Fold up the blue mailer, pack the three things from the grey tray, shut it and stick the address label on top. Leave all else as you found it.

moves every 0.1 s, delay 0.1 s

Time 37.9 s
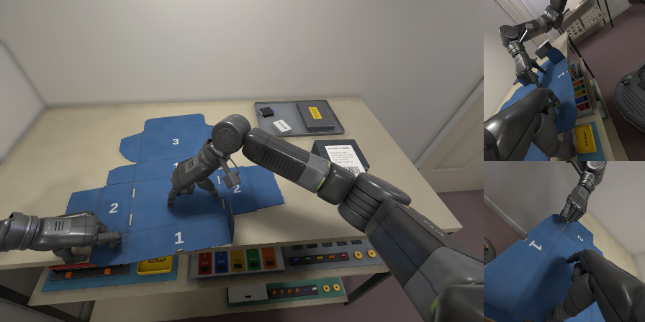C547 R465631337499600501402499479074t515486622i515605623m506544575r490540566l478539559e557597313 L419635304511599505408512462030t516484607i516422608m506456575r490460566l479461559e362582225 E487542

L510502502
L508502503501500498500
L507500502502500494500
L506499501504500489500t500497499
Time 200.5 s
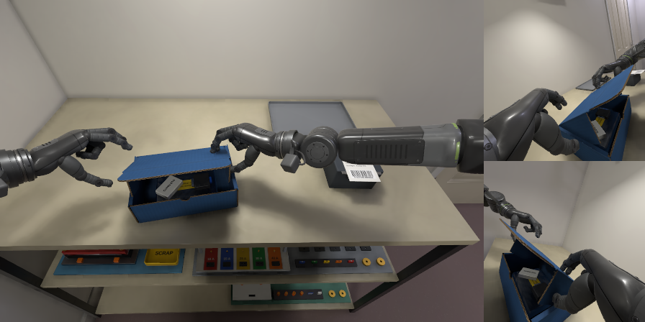C547 R486606349437577502437448558046t515516625i523577626m507577625r490540566l479539559e599556306 L425593338558578522466547419084t515503624i523404626m507405625r490460566l479461560e362572236 E487542

L503440511488493503500e500464521
L519450508492489509500i500496499
Rt500502500 L532464503498486514500
L540477499502485518500
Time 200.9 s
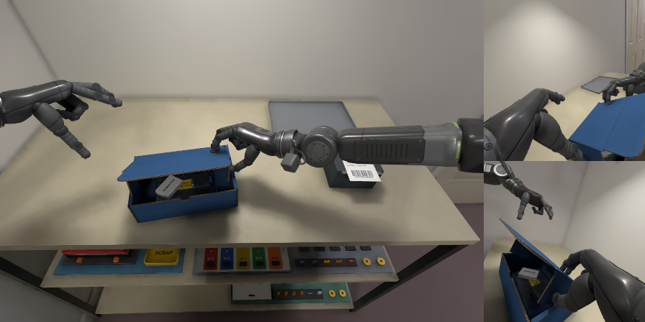C547 R486605349437577501437448558045t515517625i524577626m507577625r490540566l479539559e599556306 L430574341547586519473534410096t515512623i523396625m507394625r490460566l479461560e362558244 E487542

L542486499504485519500
L543495499504486520500
Rt500501499 L544503499504488521500
Ri500497499 L544507499504489521500e535481551
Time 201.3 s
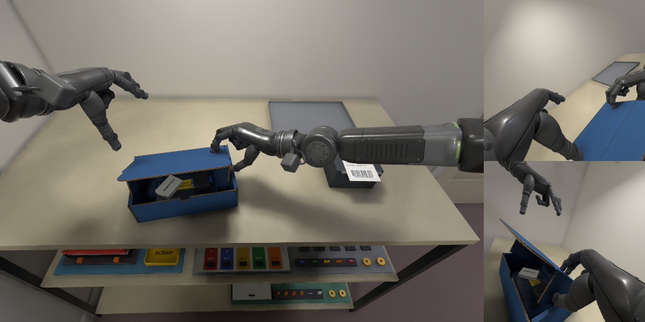C547 R486605349437577501437448558045t515517625i523577626m507577625r490540566l479539559e599556306 L444572341521594529481533407096t515512623i523397625m507394625r490460566l479461560e367551255 E487542

L543509499503489521500e543480553
L531506498503492515500e537484539
L515503498501496508500
hold
